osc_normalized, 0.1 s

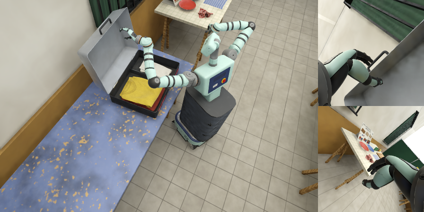R 453 -323 268, 21 -15 -97, 79 -55 26, 26, tips 13 20 104, 18 58 105, 4 59 105. L 574 512 521, 75 49 -45, -37 -25 -89, 53, tips 12 -6 105, 18 -72 105, 3 -72 105. Base. Camera -554 1020 1536, 40 -32 -86, -57 -82 4

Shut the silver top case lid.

[0.000, 0.000, 0.000, 0.000, 0.000, 0.000, 0.35, 0.000, 0.000, 0.000, 0.000, 0.000, 0.000, 0.000, 0.000, 0.000, 0.002, 0.018, 0.017, 0.004, -0.014, 0.001, -0.31, 0.000, 0.000, 0.000, 0.000, 0.000, 0.000, 0.000, 0.000, 0.000, 0.000, 0.000, 0.000]
